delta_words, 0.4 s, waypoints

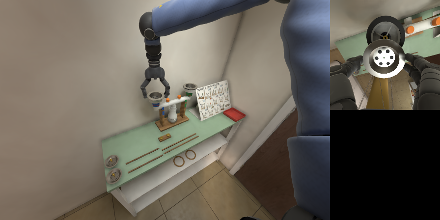R -57 354 604, 0 100 1, 99 0 14, 106, tips 0 -67 176, 15 61 178, -15 61 178. Base. Head -8 38. Camera 717, 0 62 78, 100 0 0

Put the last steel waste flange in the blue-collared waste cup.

R left 6 down 1 away 42 tipright 1 close 15t500509501i500493500m500493500 B500500500 E501500
